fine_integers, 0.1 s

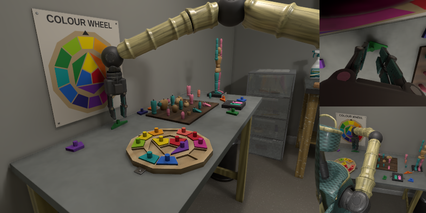R 797 297 58, 0 0 -100, -10 -100 0, 32. Base. Camera 62 570 297, 80 -53 -27, -56 -83 -4
79724,29701,5805,-31353,1561,28,3198,0,0,0

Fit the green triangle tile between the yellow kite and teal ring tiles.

79908,29848,5280,-31359,1425,31,2497,-1,0,2
